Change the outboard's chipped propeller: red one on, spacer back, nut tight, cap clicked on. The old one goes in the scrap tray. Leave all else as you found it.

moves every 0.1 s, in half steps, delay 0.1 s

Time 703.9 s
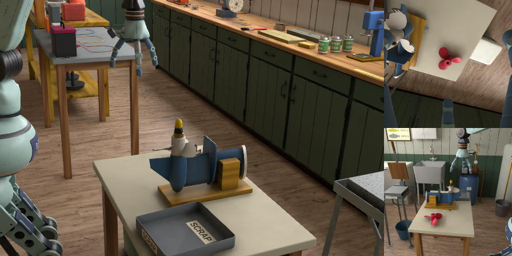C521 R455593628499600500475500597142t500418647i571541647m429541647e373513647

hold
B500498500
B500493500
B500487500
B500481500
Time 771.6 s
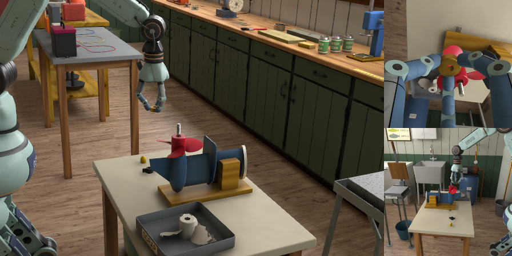C521 R474622614500600501600500510026t500481646i519511646m482511646e397521615

R577500442
R563518453
R538530471
R516534488
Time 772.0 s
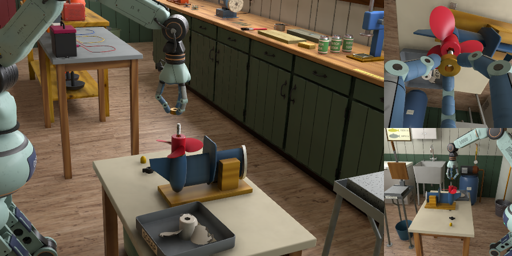C521 R491622601500600501600500510026t500481646i519511646m482511646e411531609

R503524498
hold
hold
hold
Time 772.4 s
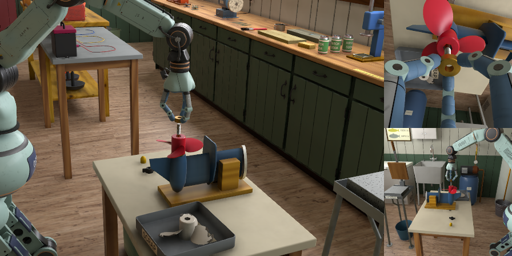C521 R492626600500600500600500510026t500481646i519511646m482511646e412532609

R497502499
R496504500
R496506500
R498508501
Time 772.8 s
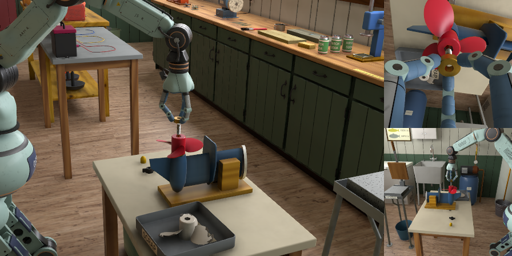C521 R492627600500600500600500510026t500481646i519511646m482511646e411532609

R500510500
R500510500
R500510500
R500512500
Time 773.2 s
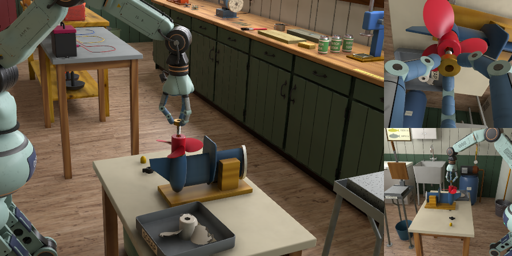C521 R492629600500600500600500510026t500481646i519511646m482511646e412533609

R500512500
R500510500
R498510501
R498510501
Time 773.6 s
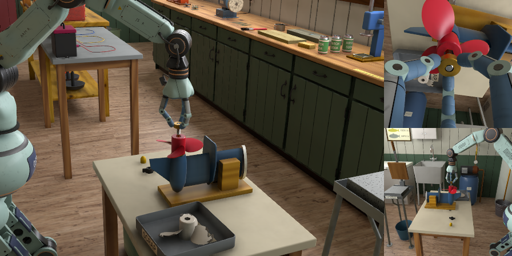C521 R492632600500600500600500510026t500481646i519511646m482511646e413533609

R500510500
R500510500
R500510500
R500510500
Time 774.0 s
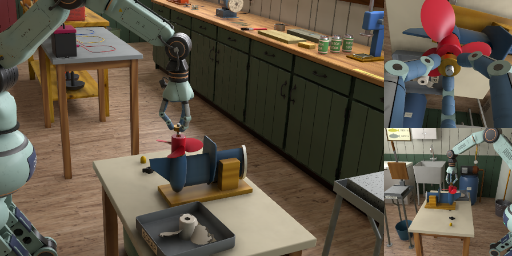C521 R492634600500600500600500510026t500481646i519511646m482511646e413534609

R500510500
R500510500
R498510501
R498510501
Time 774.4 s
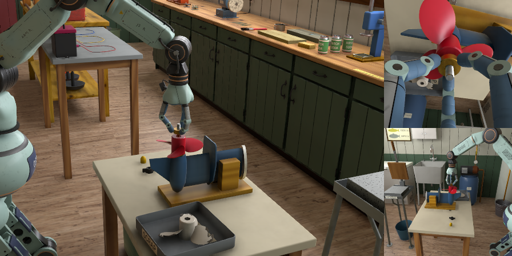C521 R492637600500600500600500510026t500481646i519511646m482511646e414535609

R500510500
R500510500
R500508500
hold
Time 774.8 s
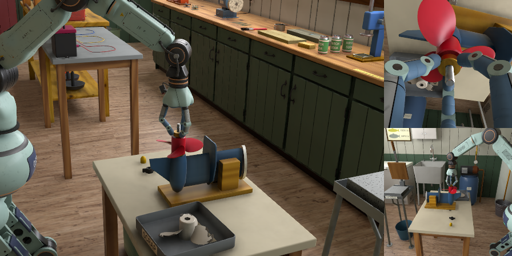C521 R492639600500600500600500510026t500481646i519511646m482511646e415536609

hold
hold
Rt500506498i492494496m508495497
Rt500499500i499500500m501500500
Rt500498500i502501500m498501500
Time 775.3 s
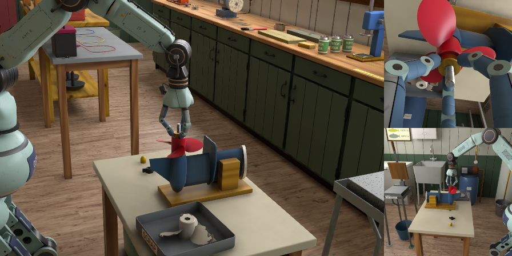C521 R492639600500600500600500510026t500480646i519511646m482511646e415536609

Rt500496500i504502500m497502500
Rt500492500i506503500m494503500
Ri506503500m494503500
Ri503502500m496502500
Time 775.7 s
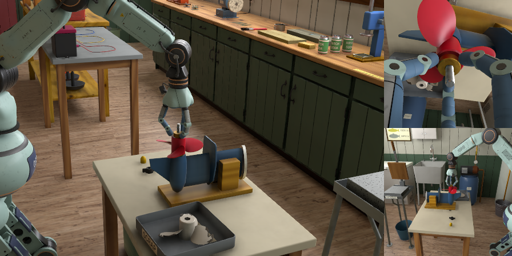C521 R492639600500600500600500510034t500476647i522513647m479513646e415536609

Ri501500500
R500490500t500496500i503502500m496502500
R500470500
R501446502
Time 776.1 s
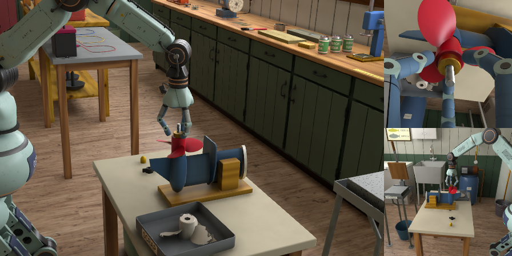C521 R492637600500600500600500510046t500469647i527515647m473516647e414535609

R500424504498498501500
R489426524498494501500
R469448553500486500500
R452476578500478500500
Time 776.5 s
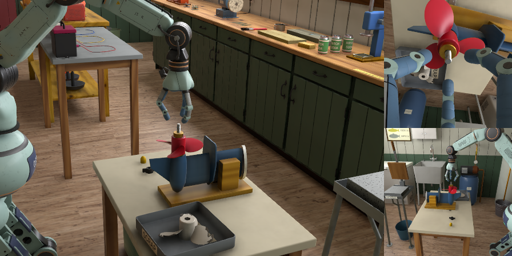C521 R491624602500600500599500512050t500467647i529517647m471517647e410531610

R445500592500472500500
R446526591500470500500
R449548587501468502500
R452566578501466502500
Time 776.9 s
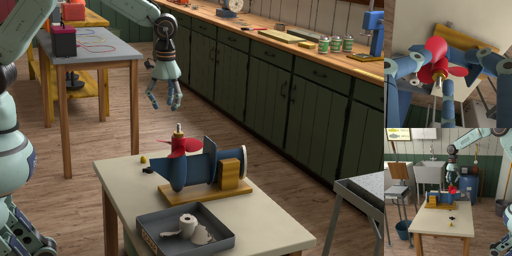C521 R480623620501600499595500530050t500467647i529517647m471517647e401524617

R459580566501466502500
R464588556500468500500
R467592552500468500500
R472596546500468500500
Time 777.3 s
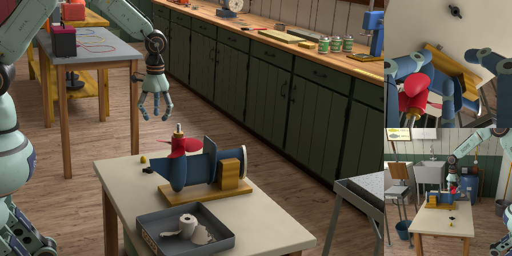C521 R471640635500600499585500553050t500467647i529517647m471517647e402525623

R477604538502468499500
R484608527503472501500
R491608513500478500500
R498606504500484500500
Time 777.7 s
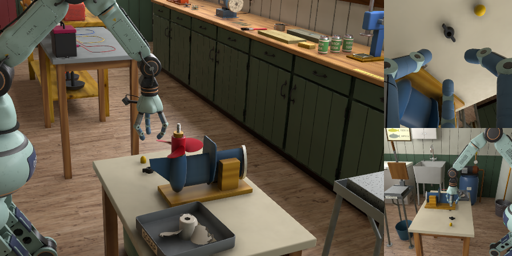C521 R466665644500600500569500573050t500467647i529517647m471517647e414537630

R500602500
R500582500
R500560500
R500538500
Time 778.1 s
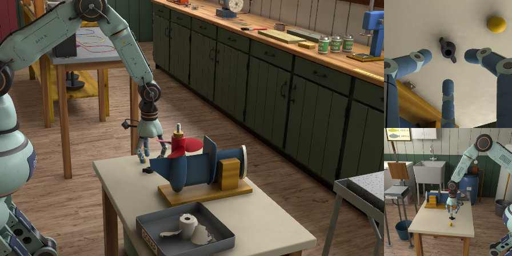C521 R466684644499600500565501576050t500467647i529517647m471517647e422547633

hold
R500502500
hold
hold
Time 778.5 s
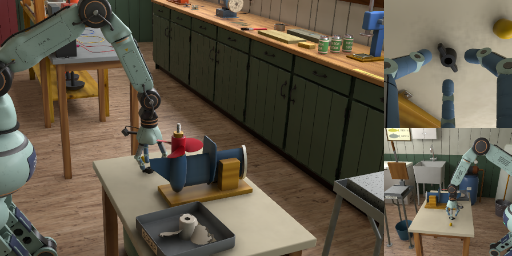C521 R466689644500600500565500576050t500467647i529517647m471517647e424551633

R500510500
R500520500500498500500
R501524502
R501522502
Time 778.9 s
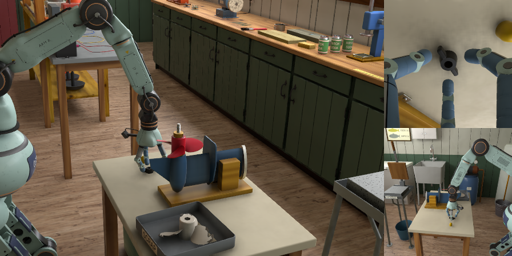C521 R466692644500600500564500577050t500467647i529517647m471517647e425552633

R500512500
hold
hold
Rt500505500i496497500m504497500
hold
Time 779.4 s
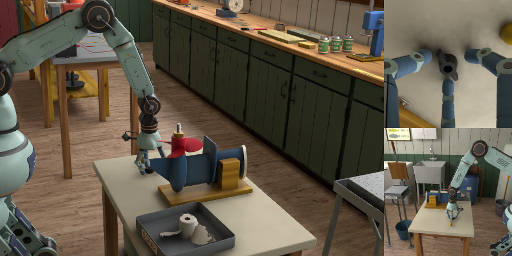C521 R466694644500600500564500577050t500467647i529517647m471517647e426554634

Rt500505500i496497500
Rt500505500i495497500m504498500
Rt500505500i495498500m504498500
Rt500505500i495498500m504498500
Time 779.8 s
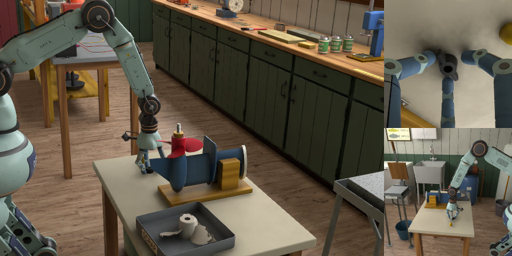C521 R466694644500600500564500577038t500474647i523513647m476514647e426554634

Rt500505500i495497500m504498500
Rt500505500i496497500m504498500
Rt500505500i496497500m504498500
Rt500505500i495497500m504498500
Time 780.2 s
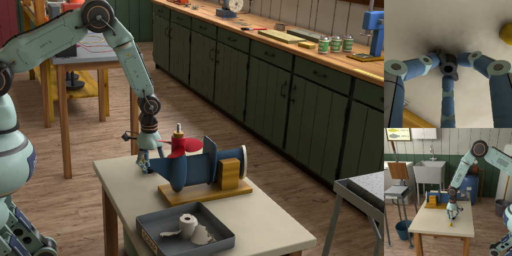C521 R466694644500600500564500577028t500479647i519511647m480512647e426554634

Rt500501500i499500500m504497500
Rm504497500
Rt500499499m505497500
R500502500t500506498i492495497m505498498
